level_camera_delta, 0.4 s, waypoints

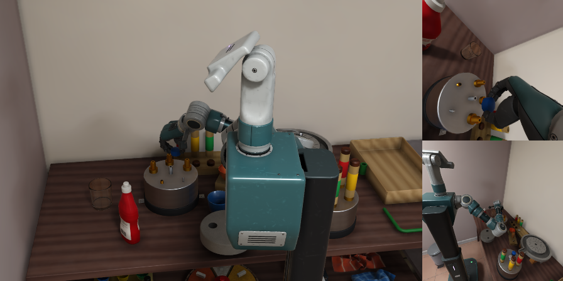R -114 965 1566, 13 91 39, -95 0 31, 28, tips 15 24 124, 24 67 125, 7 67 125, -10 43 56, -22 42 51. Base. Camera 2010, 0 51 86, 100 -1 0

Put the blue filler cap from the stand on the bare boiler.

R454538457500470501485t501513497i499493498m500493497r500500500l500500500 B500500500
